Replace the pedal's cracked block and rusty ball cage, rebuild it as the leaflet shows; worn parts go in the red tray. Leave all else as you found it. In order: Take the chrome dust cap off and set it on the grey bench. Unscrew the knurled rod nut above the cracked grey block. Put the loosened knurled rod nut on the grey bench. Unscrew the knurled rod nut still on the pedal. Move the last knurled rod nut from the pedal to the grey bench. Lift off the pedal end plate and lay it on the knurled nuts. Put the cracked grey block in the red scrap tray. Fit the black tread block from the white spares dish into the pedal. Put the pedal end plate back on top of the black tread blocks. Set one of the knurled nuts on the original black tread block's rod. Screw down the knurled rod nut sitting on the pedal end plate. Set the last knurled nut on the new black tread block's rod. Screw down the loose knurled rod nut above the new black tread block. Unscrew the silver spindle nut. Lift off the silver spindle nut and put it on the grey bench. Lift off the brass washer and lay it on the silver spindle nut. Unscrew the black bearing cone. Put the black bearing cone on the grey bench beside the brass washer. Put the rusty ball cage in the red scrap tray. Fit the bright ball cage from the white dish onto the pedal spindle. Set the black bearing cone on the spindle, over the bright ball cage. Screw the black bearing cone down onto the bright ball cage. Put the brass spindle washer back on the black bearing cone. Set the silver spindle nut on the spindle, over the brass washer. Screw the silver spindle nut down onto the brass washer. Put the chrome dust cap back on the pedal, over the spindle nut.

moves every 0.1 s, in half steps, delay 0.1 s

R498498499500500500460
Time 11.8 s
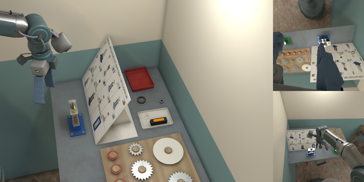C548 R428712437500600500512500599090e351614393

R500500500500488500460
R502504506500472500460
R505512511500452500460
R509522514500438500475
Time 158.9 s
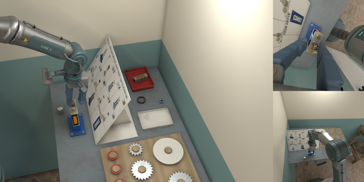C548 R440751451483598492411481458034e386633416

R488498522
R495498510503496497500
R505498503501494498500
R518496484502494499500
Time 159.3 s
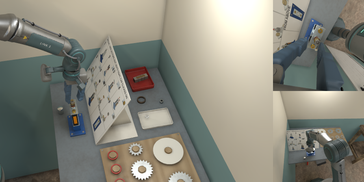C548 R438751455484598492412482457034e385632417

R537496449502492499500
R541498435501492498500
R520498456501492498500
R490498503501492496500
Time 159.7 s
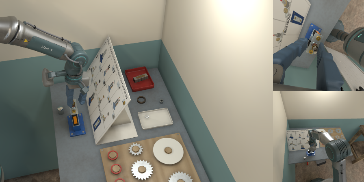C548 R442751448483598492413481454034e387632414

R460496548499492496500
R463494557499494496500
R488498537500494500500
R519498492501494502500
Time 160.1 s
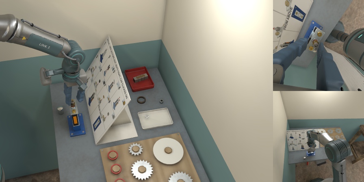C548 R438751453486599491415483450034e384631417

R541498450502494499500
R548498437501492498500
R529500451501492498500
R496502495499494496500
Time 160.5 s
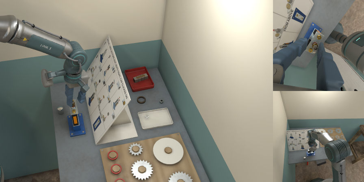C548 R442751447484598491418481445034e387632414

R462500541499494496500
R459494557499492496500
R483494539499492498500
R517498495500494500500
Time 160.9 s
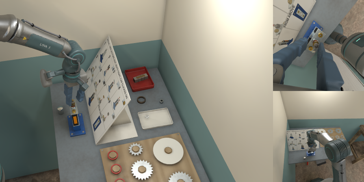C548 R438751453486598490420483442034e384632417

R547498454502494499500
R551498442501494498500
R525498459502494499500
R488500502501494498500
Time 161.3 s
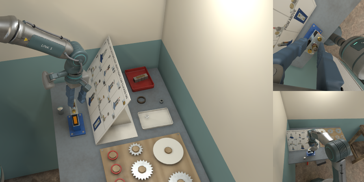C548 R443751447486598489423482439034e387633415

R453498537499494498500
R451494546499494498500
R475496527
R495498504
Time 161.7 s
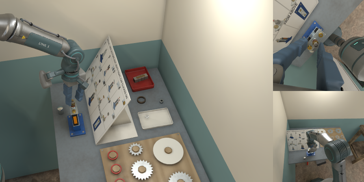C548 R437751453487599488426483435034e383631417

hold
hold
R498498501500516500500
R499498502500532500500
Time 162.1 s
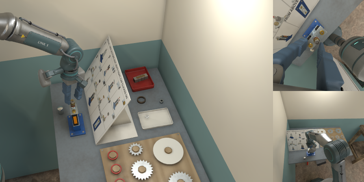C548 R438751453487598489426483435034e383631417

R501498502500546500500
R503496503500552500500
R503496503500556500500
R504498505502556499500
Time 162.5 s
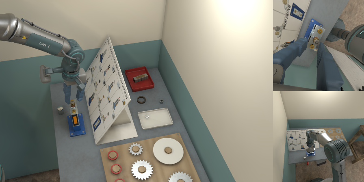C548 R438751454484598493408482464034e385632416

R502498506502552499500
R501496504502548499500
R501496504500540500500
R502498501500532500500
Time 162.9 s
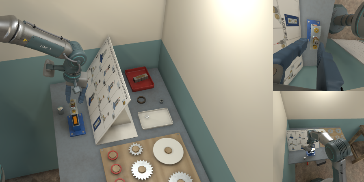C548 R439751456482598499402482495034e385632415

R510498499
R516498491502500499500
R510496457502490499500
R506496425499488498500
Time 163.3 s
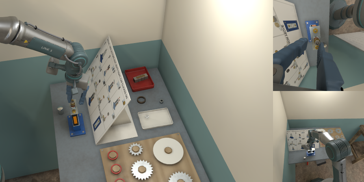C548 R440752456482598502402482509034e387632415

R500498425498488499500
R495498464499488498500
R495498525497488497500
R494498569495488497500
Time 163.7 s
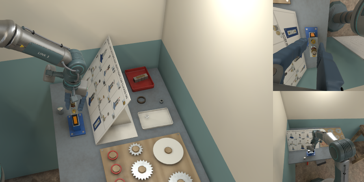C548 R440751446482598502402482500034e385630411

R502498560498488499500
R511498515498490501500
R517496459501490498500
R518498421501490498500
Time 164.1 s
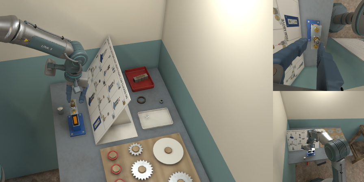C548 R439751456481598498402481494034e386632415

R509498433501490498500
R497500476501490498500
R483498534499490498500
R483496566499490498500
